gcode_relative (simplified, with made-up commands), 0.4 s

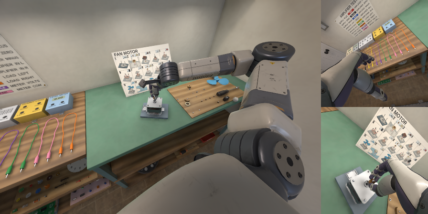R 506 -292 130, 5 1 -100, 98 -18 5, 8, tips 14 35 124, 24 57 125, 6 57 125, -10 43 56, -22 42 51. L 380 400 304, 0 0 -100, -100 0 0, 96, tips 15 12 123, 21 -106 124, 4 -106 125, -13 -107 122, -28 -104 102. Base. Camera 115 -47 530, 55 -40 -73, -59 -81 0

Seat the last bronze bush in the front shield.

T1 G91 G1 X0.1 Y-0.2 Z-16.0 A0.0 B0.0 C0.0 S0.0
